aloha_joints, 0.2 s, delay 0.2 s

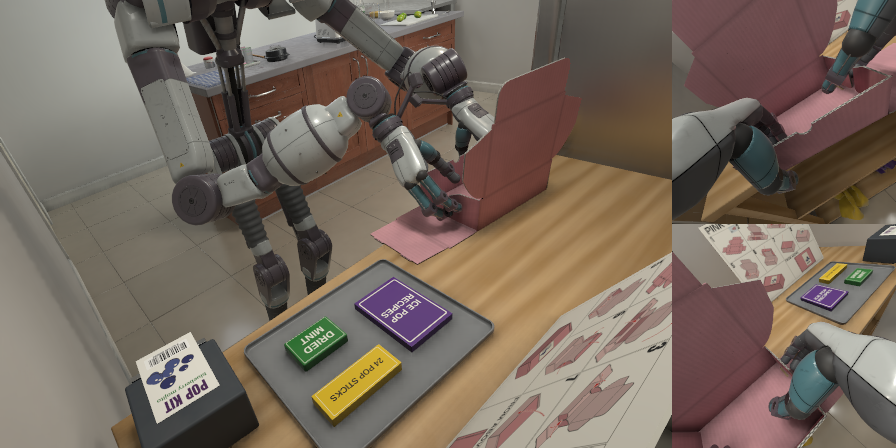R joints 36 12 -43 110 -7 -89 120, 681 58 940, 46 55 -70, 53 -80 -28, 64, tips 21 16 153, 30 101 155, 6 100 155. L joints 30 43 -31 116 23 -69 37, 642 228 899, 9 -1 -100, -99 10 -9, 56, tips 22 -20 153, 30 -96 154, 6 -96 154. Torso joints 546. Base. Camera 1120 -558 1363, -68 49 -54, 65 75 -14
[0.524, 0.753, -0.532, 2.024, 0.403, -1.211, 0.640, 0.47, 0.022, -0.020, 0.153, 0.030, -0.096, 0.154, 0.006, -0.096, 0.154, 0.627, 0.203, -0.744, 1.916, -0.114, -1.557, 2.094, 0.54, 0.021, 0.016, 0.153, 0.030, 0.101, 0.155, 0.006, 0.100, 0.155, 0.546, 0.000, 0.000, 0.000]

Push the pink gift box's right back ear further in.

[0.531, 0.749, -0.539, 2.011, 0.415, -1.218, 0.632, 0.47, 0.022, -0.020, 0.153, 0.030, -0.097, 0.155, 0.007, -0.097, 0.155, 0.679, 0.123, -0.810, 1.833, -0.182, -1.606, 2.188, 0.54, 0.022, 0.016, 0.153, 0.030, 0.100, 0.155, 0.006, 0.099, 0.154, 0.545, 0.000, 0.000, 0.000]
